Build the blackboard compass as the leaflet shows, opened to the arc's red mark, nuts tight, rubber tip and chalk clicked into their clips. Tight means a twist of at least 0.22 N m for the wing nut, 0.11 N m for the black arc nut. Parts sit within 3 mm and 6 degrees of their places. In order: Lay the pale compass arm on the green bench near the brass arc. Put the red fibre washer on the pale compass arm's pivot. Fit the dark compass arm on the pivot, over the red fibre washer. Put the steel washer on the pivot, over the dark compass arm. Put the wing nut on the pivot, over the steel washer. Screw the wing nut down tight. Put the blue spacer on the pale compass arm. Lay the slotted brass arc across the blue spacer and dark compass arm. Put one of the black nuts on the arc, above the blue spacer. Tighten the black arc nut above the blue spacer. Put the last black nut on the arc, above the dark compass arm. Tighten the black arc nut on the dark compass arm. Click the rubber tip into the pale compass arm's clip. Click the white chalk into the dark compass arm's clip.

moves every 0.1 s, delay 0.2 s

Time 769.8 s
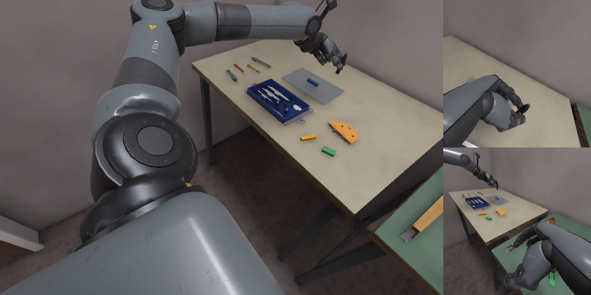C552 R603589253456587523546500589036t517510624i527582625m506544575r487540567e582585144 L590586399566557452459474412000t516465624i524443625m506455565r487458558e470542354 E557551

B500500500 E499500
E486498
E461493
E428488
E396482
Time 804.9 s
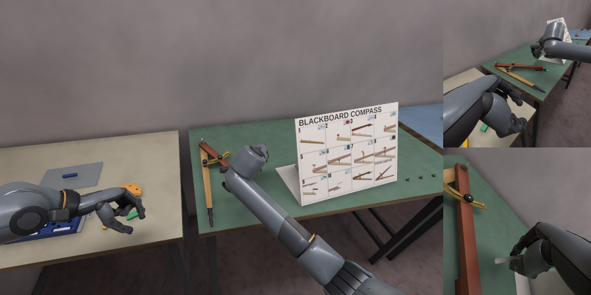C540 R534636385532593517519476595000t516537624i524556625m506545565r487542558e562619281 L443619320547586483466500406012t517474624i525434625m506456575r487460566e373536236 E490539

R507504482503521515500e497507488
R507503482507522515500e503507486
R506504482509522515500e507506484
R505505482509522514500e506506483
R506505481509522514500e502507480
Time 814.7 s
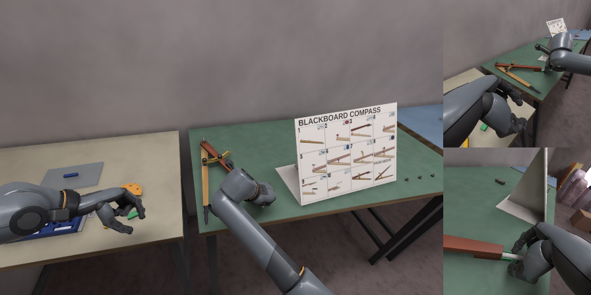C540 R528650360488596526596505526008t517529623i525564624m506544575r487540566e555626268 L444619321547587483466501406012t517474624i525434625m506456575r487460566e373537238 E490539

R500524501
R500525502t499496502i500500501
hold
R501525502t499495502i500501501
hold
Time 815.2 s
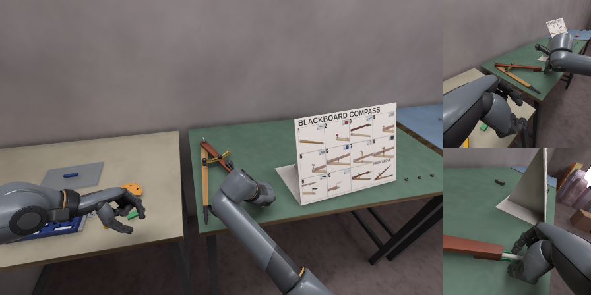C540 R528650361488596527597505526007t517529623i525563625m506544575r487540566e555626269 L444619321547587484466501406012t517474624i525434625m506456575r487460566e373537238 E490539

hold
R501522502t498494501i500502500
R501517502t498493501
R500511502i500503500
R500504501
R500497501i500503501
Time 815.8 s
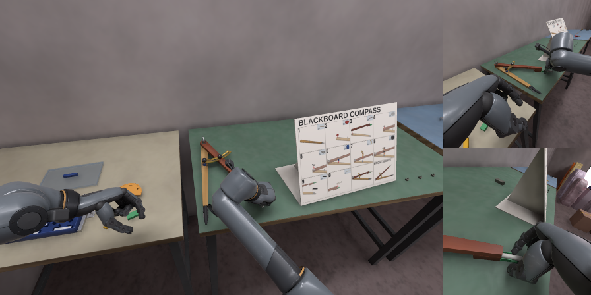C540 R529650360488596525597505526008t517529623i525563625m506544575r487540566e555626268 L444619320547586483466500406012t517474624i525434625m506456575r487460566e373537237 E490539

R501491500t498493501
R506489499t500498500
R512492497t501503499i500499499
R516498496t501505499
R516502497
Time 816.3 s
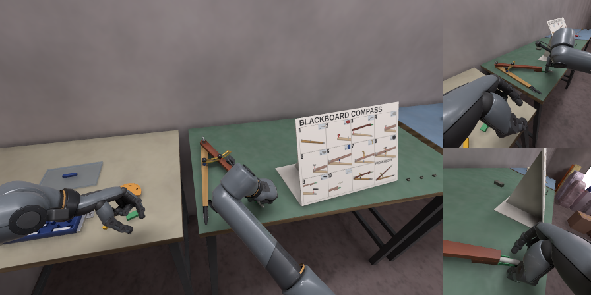C540 R530647359489596524597504525016t516523624i525567626m506544575r487540566e555626267 L444619320547586483466500406012t517474624i525434625m506456575r487460566e373536236 E490539

R511507498e509500496
R504511499
R500512500
R500513500t500499500i500499500
Rt500498500i500497500
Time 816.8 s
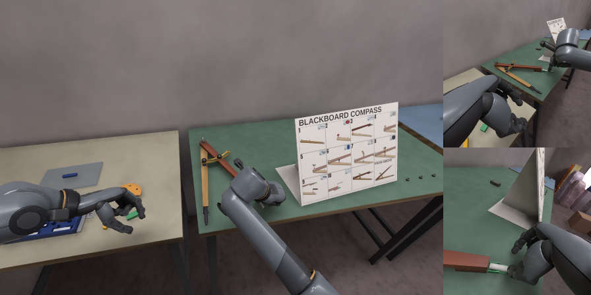C540 R536648358489596525597504526011t517527623i525565624m506544575r487540566e559626265 L444619320547586483466500406012t517474624i525434625m506456575r487460566e373536237 E490539

R502512501
Rt499497501i500497500
Rt499496501i500496500
hold
Ri500496500
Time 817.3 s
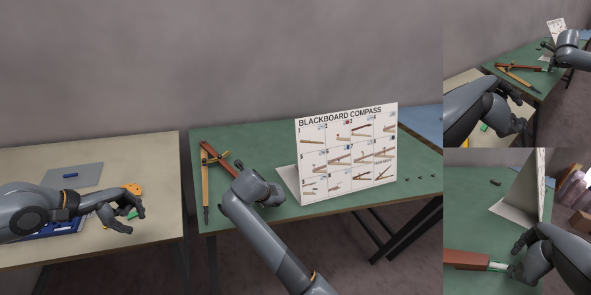C540 R536649358489596525597505526010t518526623i525561625m506544575r487540566e560626265 L444619320547586483466500406012t517474624i525434625m506456575r487460566e373537237 E490539

Ri500496500
Ri500496500
Ri500496500
Ri500496500
Ri500496500
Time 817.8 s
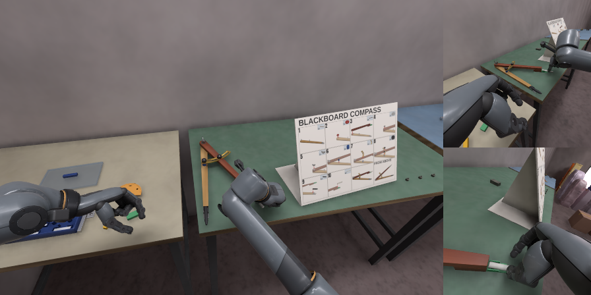C540 R536649358489596525597505526008t518525622i524556625m506544575r487540566e560626265 L444619320547586483466500406012t517474624i525434625m506456575r487460566e373537237 E490539

Rt499499501i500499500
Rt499503500i500497498m500500499r500500499
Rt499506500i499494497m500500497r500500497
Rt499507499i499493497
Rt499507499m500500497r500500497
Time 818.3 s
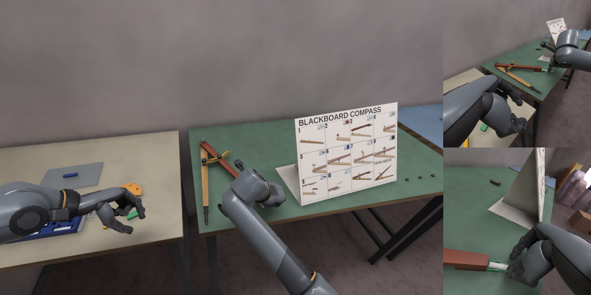C540 R536649358488596525596505526004t518526622i524551624m506544574r487540566e560626265 L444619320547586483466500406012t517474624i525434625m506456575r487460566e373537237 E490539

Rt500506500i500496499m500500497r500500497
Rt500506500m500500497r500500497
Ri500498499m500500497r500500497
Rt500506499i500497499m500500497r500500497
Rt499506499m500500497
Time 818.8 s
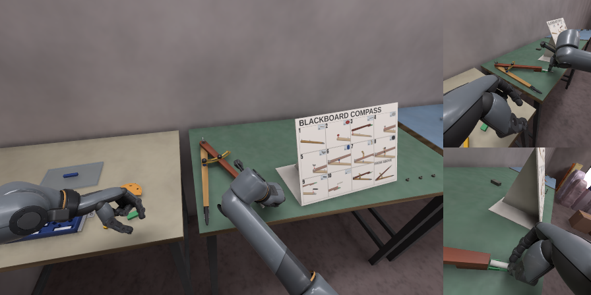C540 R535649358488596525596505526000t518531622i523544621m506544569r487540560e560626265 L444619320547586483466501406012t517474624i525434625m506456575r487460566e373537237 E490539

Rm500500497r500501498
Rm500500497
Rm500501498r500501499
Rr500501499
Rr500501499
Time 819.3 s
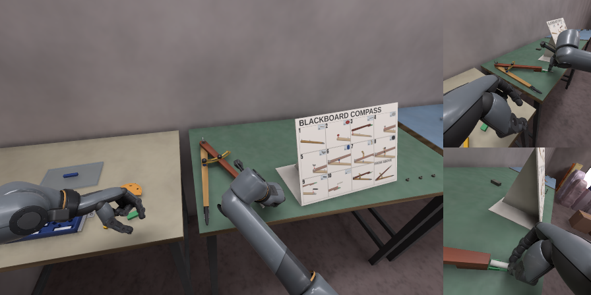C540 R535649358488596525596505526000t518531622i523544621m506545564r487542557e560626265 L444619320547586483466500406012t517474624i525434625m506456575r487460566e373537237 E490539

Rr500501499
Rr500501499
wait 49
R503509502
R503507502
R503505502
R503504501
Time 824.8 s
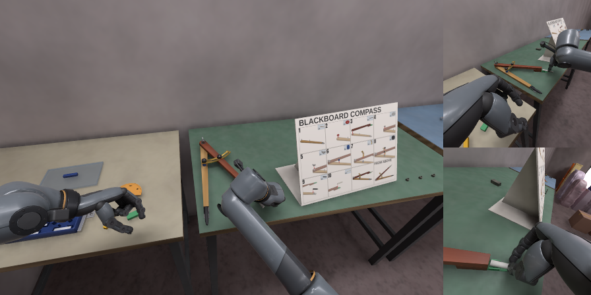C540 R535649358489596525596505526000t518531622i523544621m506545564r486543556e559626265 L444619320547586483466500406012t517474624i525434625m506456575r487460566e373537237 E490539

R502504501
hold
hold
hold
hold
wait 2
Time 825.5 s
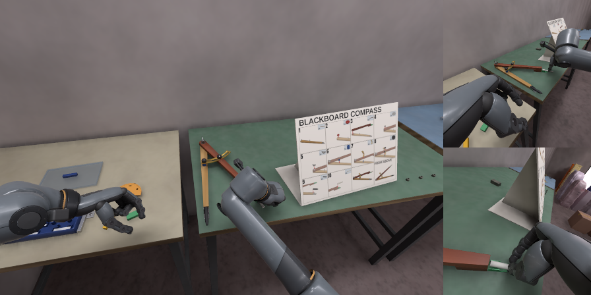C540 R535648358489596525597504526000t518531622i523543621m506545564r486543556e559626265 L444619320547586483466500406012t517474624i525434625m506456575r487460566e373536237 E490539

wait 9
R502506501
R502508501
R502510500
R502511501
Rt500503500i501504501m500499502r500499503
Rt499499501i501514503m500500506r500497506
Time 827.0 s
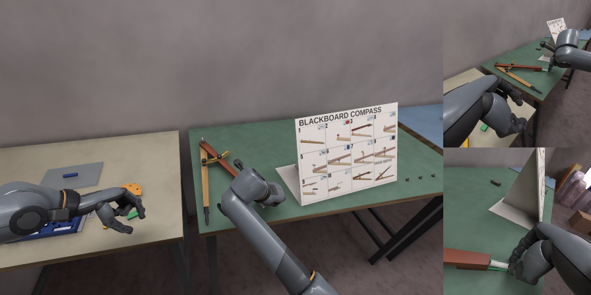C540 R535649358489596525597504526000t518531622i523543621m506545564r486543556e559626265 L444619320547586483466500406012t517474624i525434625m506456575r487460566e373537237 E490539

Rt499497501i502520503m500499510r500499506
Rt499496501i502517502m500499508r500499506
Rt499496502m500500505r500500506
hold
Rt498497502r500500502
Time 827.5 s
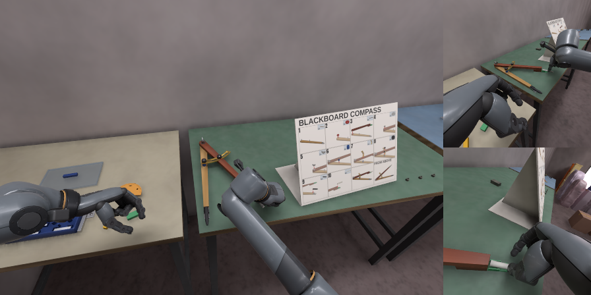C540 R535649358489596525597505526006t518530622i525562625m506544573r487541563e559626265 L444619320547586483466500406012t517474624i525434625m506456575r487460566e373537237 E490539

Rt498497501
hold
hold
R501509501t498498501
R501506501
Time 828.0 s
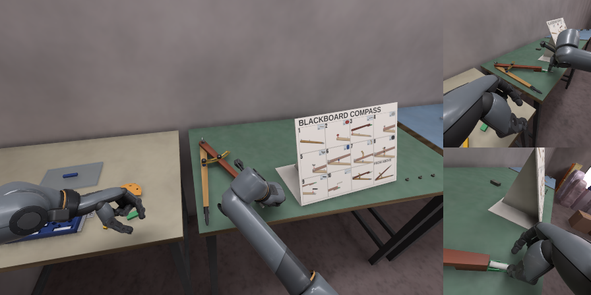C540 R536649358489596525597505526011t517527623i525565625m506544575r487540567e559626265 L444619320547586483466500406012t517474624i525434625m506456575r487460566e373537237 E490539

R501503501
R501500501
R500496500t498500500
R499492499
R498490499t500501499
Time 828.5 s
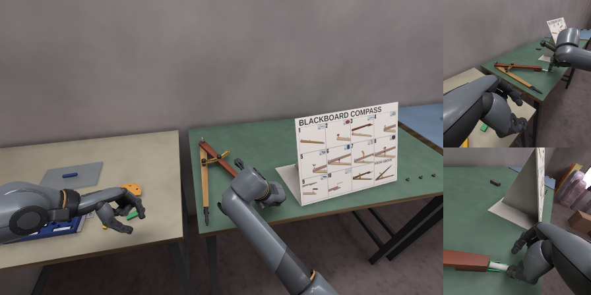C540 R536648358489596524597504526013t516525624i525565625m506544575r487540567e559626265 L444619320547586483466500406012t517474624i525434625m506456575r487460566e373536236 E490539

R498490499t501502499
R499494499
Rt501501500
hold
hold
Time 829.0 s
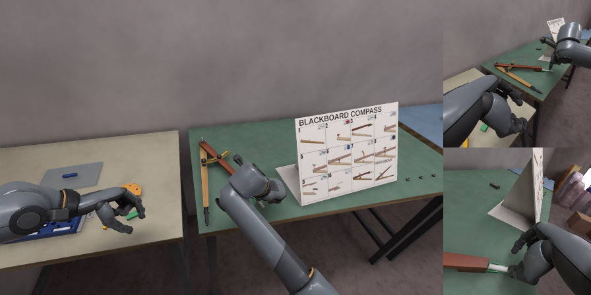C540 R535644357490596524597504525010t516528623i525565625m506544575r487540567e558626265 L443619320547586483466500406012t517474624i525434625m506456575r487460566e373536236 E490539

R496503497500506500500
R493507495500511500500
R493509496500510500500e491500502
R496510497500506500500
R499510499
R500510499
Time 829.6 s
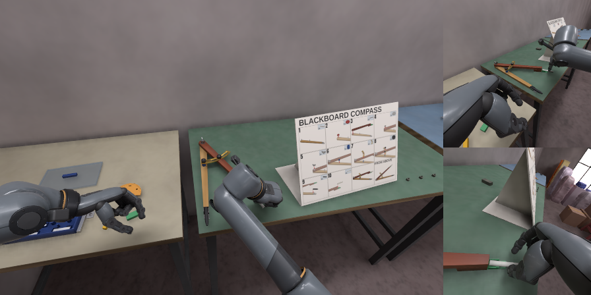C540 R533647356493596525599504513010t516528623i525565625m506544575r487540567e554626266 L444619320547586483466500406012t517474624i525434625m506456575r487460566e373536236 E490539

R500509500
R500507500
R500506500
hold
Rt500503500i499496500
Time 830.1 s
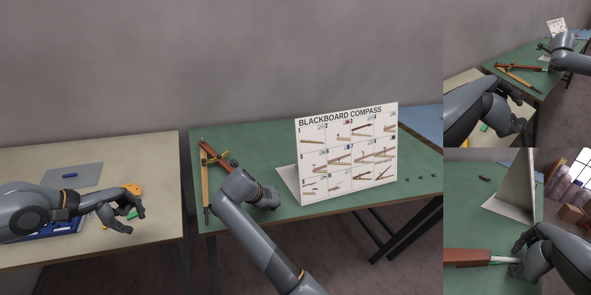C540 R533650356493596526599504512010t517528623i525565625m506544575r487540567e554626266 L444619320547586483466500406012t517474624i525434625m506456575r487460566e373536237 E490539

hold
Ri499496500
Rt500504500i499496500
Ri499496500
Rt500504500i499495500
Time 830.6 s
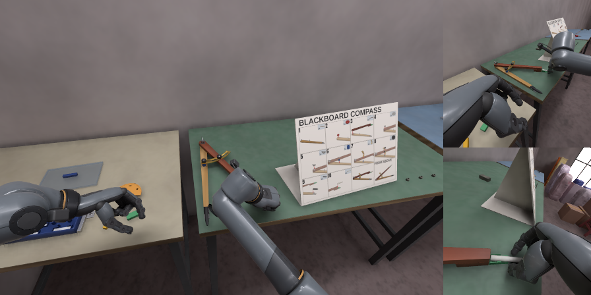C540 R532650356492596526599505512006t517530623i525561625m506544575r487540567e554626265 L444619320547586483466500406012t517474624i525434625m506456575r487460566e373536237 E490539

Rt500505500i499495500
Rt500506500i499495500
Rt501507500i500497500
Rt500508499i500500499
Rt500509499
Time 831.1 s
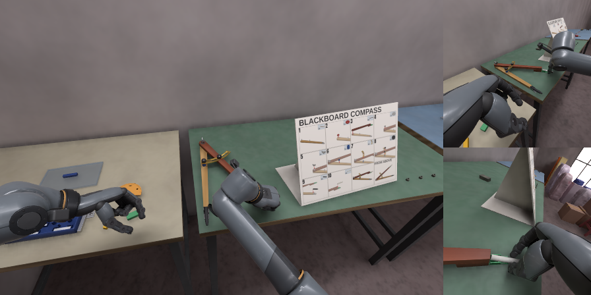C540 R532650356492596526599505512001t516531625i524555625m506544575r487540567e554626266 L444619320547586483466500406012t517474624i525434625m506456575r487460566e373536237 E490539

Rt501506499i500498500
Rt501509498i499494499m500500499r500500499
Rt501511496i499491497m500500497r500500497
hold
R503505501499499499500t501512497m500500497r500500497
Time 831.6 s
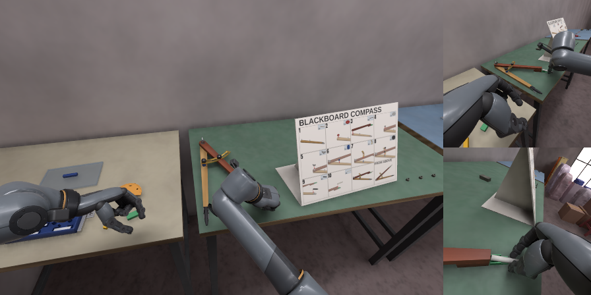C540 R532650356492596526599505512000t516533625i524553625m506544573r487540566e554626266 L444619320547586483466500406012t517474624i525434625m506456575r487460566e373536237 E490539

R503505501499498499500i499494498m500500497r500500497
R503505502500496499500m500500497r500500497
R503505502500494499500
R503505502499494499500m500500497r500500497
R503505502499496499500t501506499i500497499m500500499r500500499
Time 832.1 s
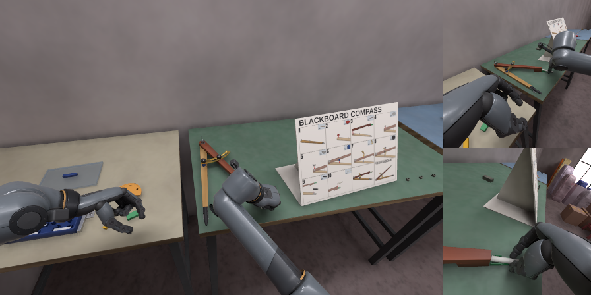C540 R532650356491596525598505518000t516533625i524553625m506544569r487540561e556626265 L444619320547586483466500406012t517474624i525434625m506456575r487460566e373536237 E490539

Rt500499500i500500499m500500501r500500501
Ri500501500
Rt500499500i500502500
R501505500t500498500i500502500
Rt500497500i500503500
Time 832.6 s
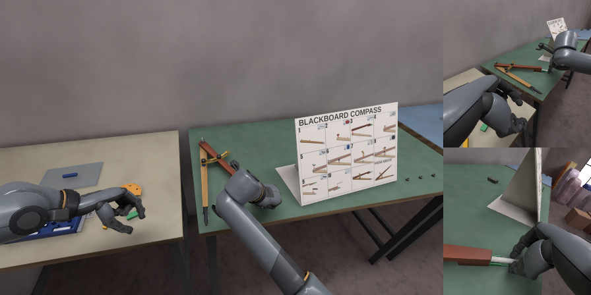C540 R533650356490596525598505521001t516532625i524554625m506544569r487540561e557626265 L444619320547586483466500406012t517474624i525434625m506456575r487460566e373536237 E490539

Rt501493499i501509500m500500502r500500502
Rt501492499i501509500m500500504r500500504
Rt501492499m500500504r500500504
Rm500500503r500500503
Rt500494500i500502501m500500502
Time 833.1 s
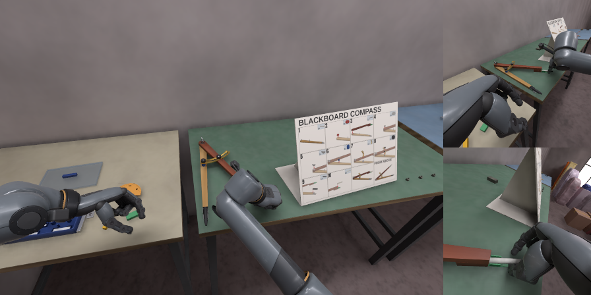C540 R533650356490596525598504521009t517528623i525563624m506544573r487540565e557626264 L443619320547586483466500406012t517474624i525434625m506456575r487460566e372536236 E490539

Rr500500501
Rt500500501i500501500
Rt500507500i500497499m500500499r500500499
Rt501509499i500495498m500500497r500500497
R501501501t501516496i499488496
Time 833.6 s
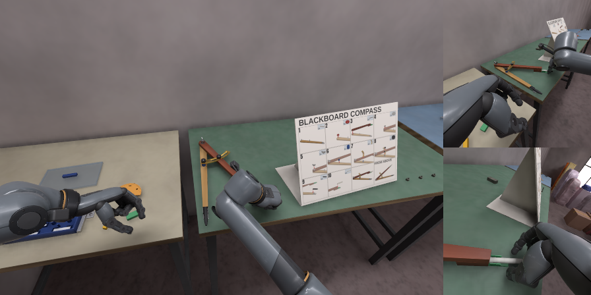C540 R533650356491596525598504521013t517524623i525563624m506544574r487540566e557626265 L444619320547586483466500406012t517474624i525434625m506456575r487460566e373536237 E490539

R501496501t502523493i499482493m500500497r500500497
R500489502t502519494i499485494m500500497r500500497
R497486503499501499500t501507499i500495499m500500497
R494490505497501498500t499487504i501515505m500500505r500500505
R492497508496501498500m500500505
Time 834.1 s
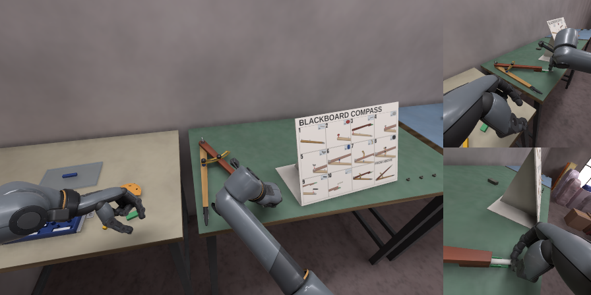C540 R532646357491597524598504521000t517541620i524551621m506544569r487540561e555626266 L443619320547586483466500406012t517474624i525434625m506456575r487460566e372536236 E490539

R494501507497501498500m500500505r500500504
hold
hold
Rt501501500i500499500
R501500499t501504500i500497500
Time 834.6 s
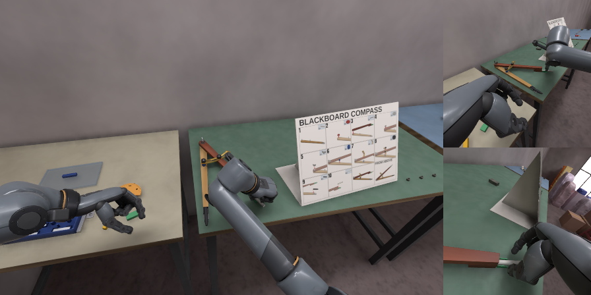C540 R530646359494598520598502519010t516528623i525565625m506544575r487540567e552624271 L443619320547586483466500406012t517474624i525434625m506456575r487460566e373536236 E490539

Rt500505500i499495500
Rt500504500i500495500
Rt500504500i500494500
Rt500504500i499494500
Rt500504500i500494500
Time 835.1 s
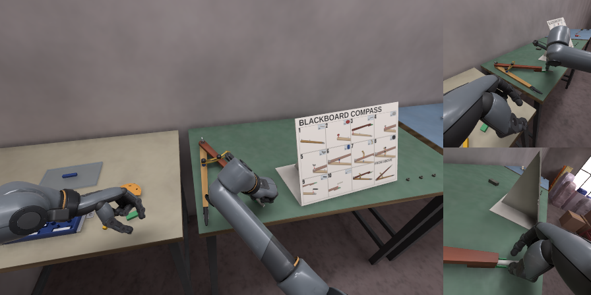C540 R530646359494598520598502520002t517533623i525559625m506544575r487540567e553624271 L443619320547586483466500406012t517474624i525434625m506456575r487460566e373536236 E490539

Rt500504500i500494500
Rt500504500i500495499
Rt500504500i500496499
Rt500504500
Rt500506498i499493498m500500499
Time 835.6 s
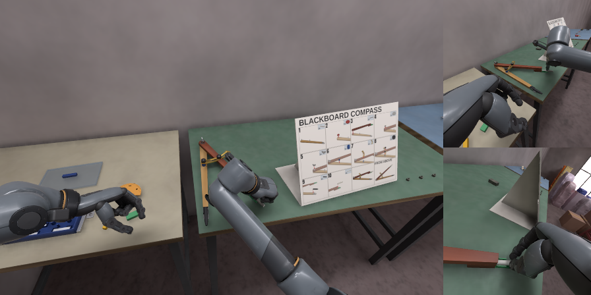C540 R530646359494598520598502520000t517539624i524551625m506544575r487540567e553624271 L443619320547586483466500406012t517474624i525434625m506456575r487460566e373536236 E490539

Rt503522490i498476488m500500497r500500498
Rt504529485i497469482r500500497
R500501500t504521491i498478488m500500497r500500497
R500502500t504511496i499488494m500500497r500500497
R501504501t504497501i500503501m500500497r500500497
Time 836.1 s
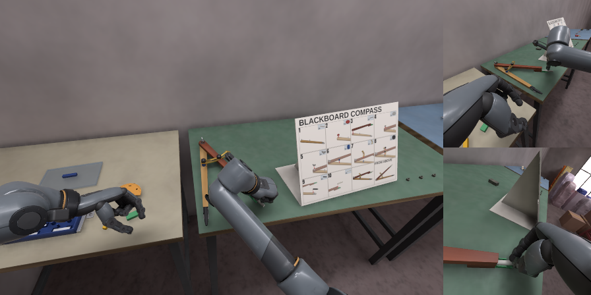C540 R530646359494598520598502520000t512548620i523541621m506544572r487540564e553624271 L444619320547586483466500406012t517474624i525434625m506456575r487460566e373536236 E490539

R501506501t504494502i501506503m500500497r500500497
R501507500t503495502m500500497r500500497
R500507500t503496501m500500497r500501498
R500509500t504499500i500501500m500500501r500501501
Ri500501500r500500503
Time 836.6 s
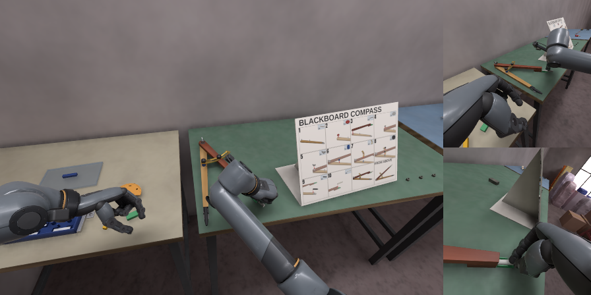C540 R531648359494598521598502520000t512545621i523543622m506544568r487540560e553625270 L444619320547586483466500406012t517474624i525434625m506456575r487460566e373536237 E490539

R500509500t505500501m500500503
Rt505501501i500501501m500500503r500500502
Rr500500502
R500510500
R500511501t506501501i500499500
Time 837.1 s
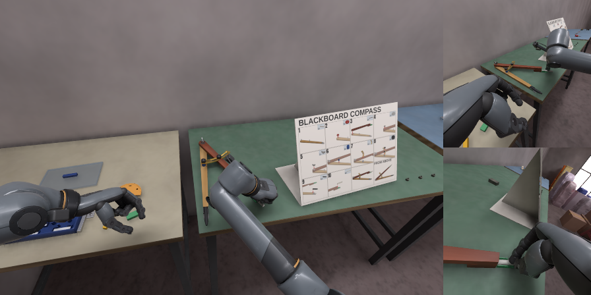C540 R531648360494598521598502519000t512545621i523543622m506544571r487541563e553625271 L444619320547586483466500406012t517474624i525434625m506456575r487460566e373537237 E490539

R500514501
R500516501
R501519501
R501521501
R501523501
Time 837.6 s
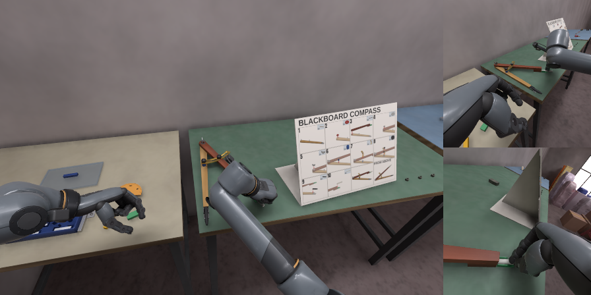C540 R531648360494597522598502520000t512546621i523543622m506544571r487541564e553625271 L444619321547586483466501406012t517474624i525434625m506456575r487460566e373537238 E490539

Ri500499500
hold
hold
hold
R501520501
R501517501
